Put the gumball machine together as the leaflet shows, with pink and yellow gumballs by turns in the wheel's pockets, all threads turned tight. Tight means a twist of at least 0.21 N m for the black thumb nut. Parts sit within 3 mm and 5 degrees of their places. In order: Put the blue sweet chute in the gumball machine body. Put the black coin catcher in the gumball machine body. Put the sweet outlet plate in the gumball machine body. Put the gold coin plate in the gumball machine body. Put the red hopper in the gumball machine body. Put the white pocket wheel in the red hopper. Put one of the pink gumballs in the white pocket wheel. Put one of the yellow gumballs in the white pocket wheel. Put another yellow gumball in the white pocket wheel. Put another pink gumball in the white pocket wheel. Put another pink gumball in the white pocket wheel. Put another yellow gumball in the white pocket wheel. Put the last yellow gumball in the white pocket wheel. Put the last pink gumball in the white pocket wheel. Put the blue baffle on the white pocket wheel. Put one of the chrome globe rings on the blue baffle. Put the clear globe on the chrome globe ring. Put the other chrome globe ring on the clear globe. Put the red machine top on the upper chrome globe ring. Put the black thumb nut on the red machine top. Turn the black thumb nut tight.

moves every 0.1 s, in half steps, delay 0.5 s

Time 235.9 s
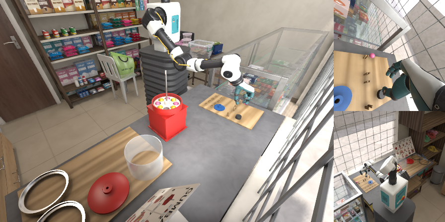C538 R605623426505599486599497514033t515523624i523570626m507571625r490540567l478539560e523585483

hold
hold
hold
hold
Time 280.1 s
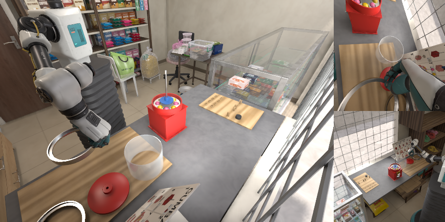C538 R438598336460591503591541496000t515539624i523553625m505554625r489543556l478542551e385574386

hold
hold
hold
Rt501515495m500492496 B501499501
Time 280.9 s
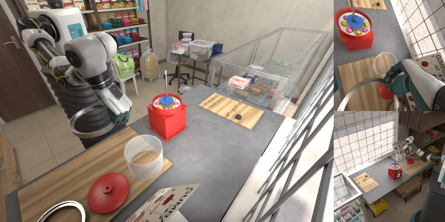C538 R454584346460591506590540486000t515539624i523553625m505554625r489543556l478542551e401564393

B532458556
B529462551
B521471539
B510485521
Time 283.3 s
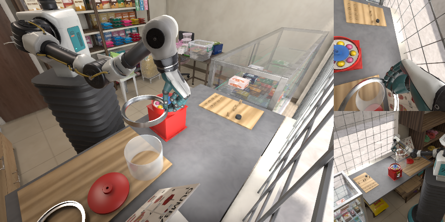C538 R500574353459591498591541497000t515539624i523553625m506554625r489543556l478542551e437556386

R524466606500518500500
R520486606500518500500
R512516579500516500500
R506542549500512500500
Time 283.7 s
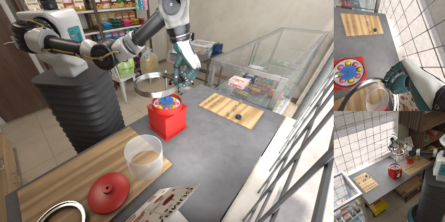C538 R509559369459591503590541487000t515539624i523553625m506554625r489543556l478542551e443542397

R501574518500508500500
R498592506
R498602502
R498602504
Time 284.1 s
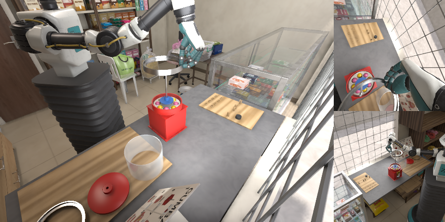C538 R514552389460591508588541476000t515539624i523553625m506554625r489543556l478542551e445535409

R498600504
R496596504
R496580502
R498558502
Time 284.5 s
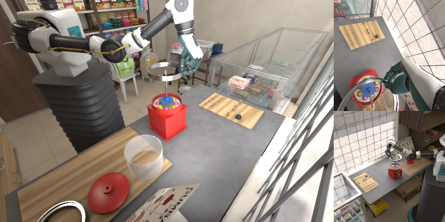C538 R516565395461591510586540470000t515539624i523553625m506554625r489543556l478542551e444546413

R498530502
hold
hold
hold
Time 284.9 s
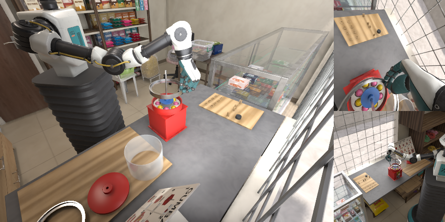C538 R516586395460591510586541470000t515539624i523553625m506554625r489543556l478542551e441559414

hold
R498496502498500498500
R494498502496500494500
R492500503497500492500
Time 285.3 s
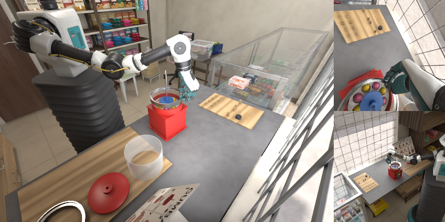C538 R516594395461591510586541470000t515539624i523553625m506554625r489543556l478542551e439563414

R492502505498500494500
R494504504
R496508504
R498506502
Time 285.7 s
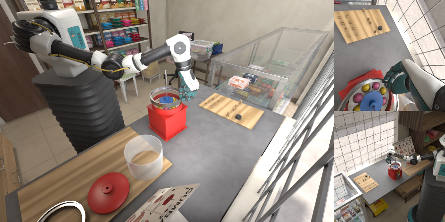C538 R516594395461592510587540470000t515539624i523553625m506554625r489543556l478542551e439563414

R502504502
R504500500
R504498500
R504498500
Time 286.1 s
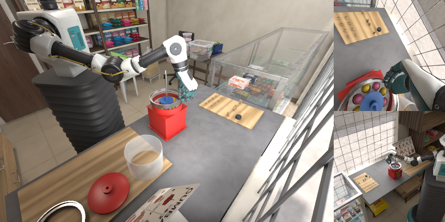C538 R515595395465593508588536470000t515539624i523553625m506554625r489543556l478542551e437568415

R502502500500500502500
R500504502502500504500
R500504502502500506500
R498506502502500506500
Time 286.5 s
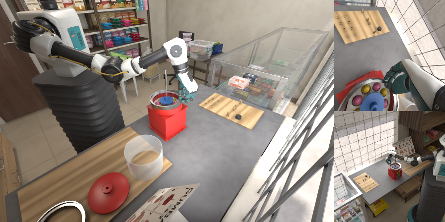C538 R515597395465593509588536470000t515539624i523553625m506554625r489543556l478542551e437567415

R498506504502500506500
R496504504
hold
hold
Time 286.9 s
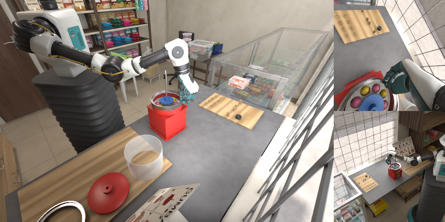C538 R516598395464593509588537470000t515539624i523553625m506554625r489543556l478542551e438566415

hold
Rt501512496i499496499m500494497
Rt500504499i500499500m500498499
Rt500499500i500501500m500501500
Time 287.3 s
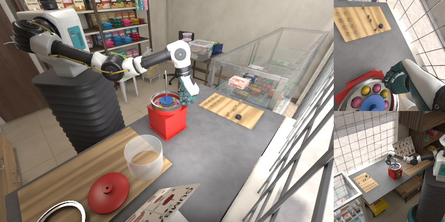C538 R516600395461591510586541470000t515539624i523553625m506554625r489543556l478542551e439565414

Rt500497500i500503500m500503500
Rt500495500i500505500m500506500
Rt500493500i500507500m500507500r500500503l500500503
Rt500495500r500499504l500499503
Rt500498500r500498507l501498506
Rr500499504l501499503
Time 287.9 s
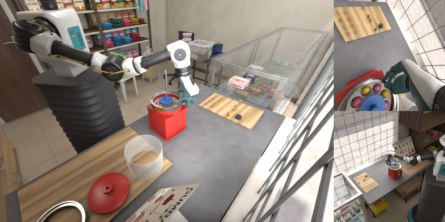C538 R516600395461591510586541470002t515538625i524554625m506554625r489543556l478542551e438565414

Rr500501503l500500503
Rr500500502l500500502
hold
hold
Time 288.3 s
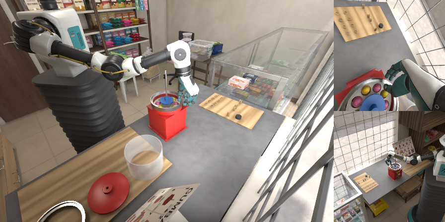C538 R516600395460591510586541470015t515531625i524561625m506562625r490542559l478541554e438565414

R498472502r500500501l501500501
R498448500r500500501
R491446481500500502500
R483470459r500499501l500499501
R473492430500500504500
R467508411t500496500i500504500m500504500
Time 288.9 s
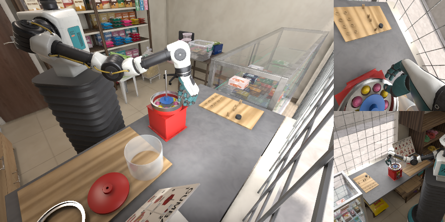C538 R516600395460591510586541470015t515532625i524562625m506562625r490541564l478540558e439565414

R461518403496500504500
R461524403494500504500
R459530409492500503500
R459534411492500501500
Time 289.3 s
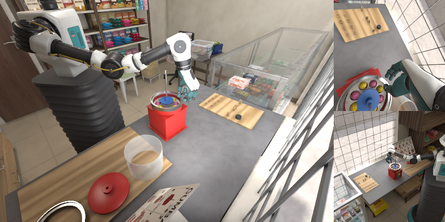C538 R514592391460591510586541470015t515532625i524562625m506562625r490541565l479539559e440562411

R457536412492500501500
R457534408490500499500
R455534408490500499500
R455532410492500501500
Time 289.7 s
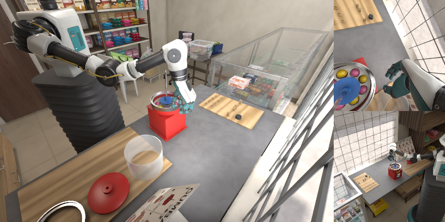C538 R507596370457590508585543469023t515528625i524566625m506566625r490540566l478539560e436567398

R462526425492500501500
R468520441494500500500
R482512469
R491502487498500500500
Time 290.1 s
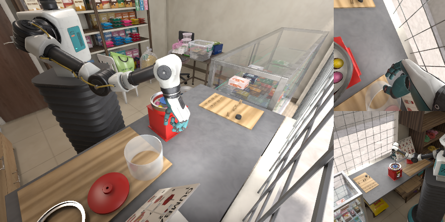C538 R500603354457590503585542467023t515528625i524566625m506566625r490540566l478539560e431572391

hold
hold
hold
R498496504
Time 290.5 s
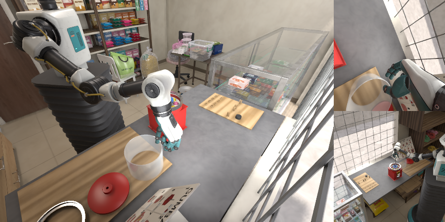C538 R492609338456590499584541465023t515528625i524566625m506566625r490540566l478539560e426575383

R498506504
R498526504
R498540504498500500500
R500542504
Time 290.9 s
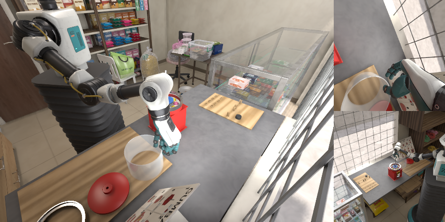C538 R492610336456590498584540465023t515528625i524566625m506566625r490540566l478539560e425576382

R500536502
R498532502
R498524502
R498512502
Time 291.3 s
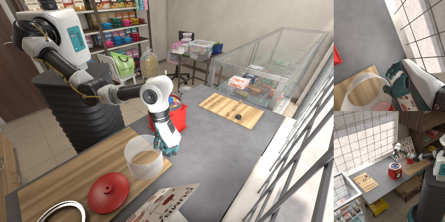C538 R491614336456590498584541465023t515528625i524566625m506566625r490540566l478539560e425576382

R498500502
hold
Rt500507500i500496500m500496500
hold
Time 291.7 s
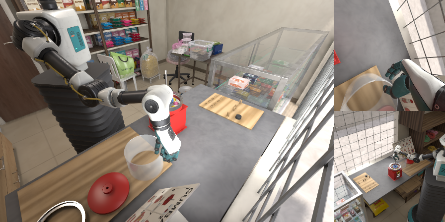C538 R492621336456590497584540464023t515528625i524566625m506566625r490540566l478539560e424578383

Rt500507500i500495500m500496500
Rt500506500i500495500m500495500
Rt500505500i500495500
Rt500505500i500495500m500495500
Rt500506500i500495500m500495500
